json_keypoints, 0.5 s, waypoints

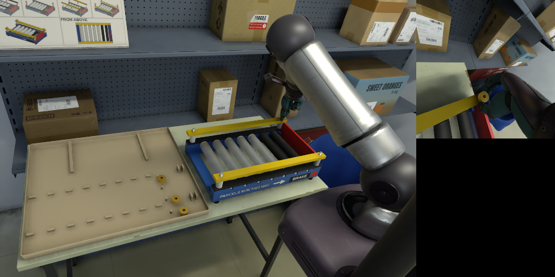R 607 -194 128, -1 1 -100, 68 -73 -1, 24, tips 15 29 124, 24 69 126, 6 67 125, -10 42 56, -22 42 51. Base. Camera -156 539 710, 71 -38 -59, -39 -91 13
{"arm": {"points": [608.0, -194.5, 247.7, 592.2, -177.8, 127.9, 622.1, -209.5, 127.5], "thumb": [14.9, 29.4, 123.9], "index": [24.1, 69.3, 125.6], "middle": [5.8, 66.8, 125.4], "ring": [-10.2, 41.7, 56.0], "little": [-21.9, 41.5, 50.7]}, "base": [0.0, 0.0, 0.000]}

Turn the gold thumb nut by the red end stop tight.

{"arm": {"points": [608.0, -196.1, 251.1, 581.2, -193.7, 131.1, 634.8, -197.9, 131.0], "thumb": [14.9, 23.0, 123.9], "index": [23.2, 71.3, 125.5], "middle": [5.8, 72.4, 125.4], "ring": [-10.2, 40.7, 63.5], "little": [-21.5, 39.4, 57.1]}, "base": [0.1, 0.1, 0.000]}
